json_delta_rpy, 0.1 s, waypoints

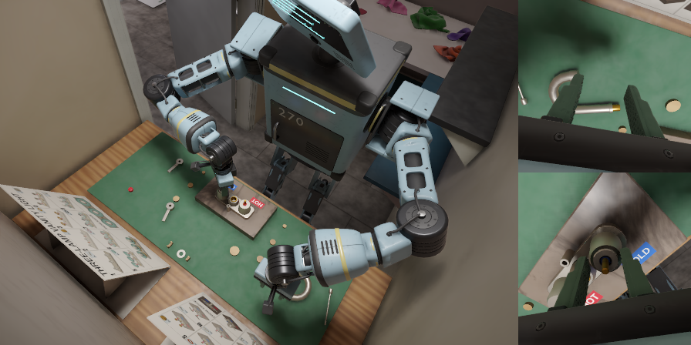R 325 -152 108, 0 0 -100, -60 -80 0, 37. L 522 186 143, 0 0 -100, 4 -100 0, 50. Base. Camera 785 244 1058, -51 -29 -81, -57 82 7

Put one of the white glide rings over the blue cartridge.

{"right": {"position": {"x": 0.0, "y": 0.0, "z": 9.0}, "rotation": {"roll": -0.1, "pitch": -0.1, "yaw": 0.2}}, "left": {"position": {"x": 0.0, "y": -0.4, "z": 0.7}, "rotation": {"roll": 0.0, "pitch": 0.2, "yaw": -0.5}}, "base": {"forward": -0.1, "left": 0.7, "turn_left": 0.0}}
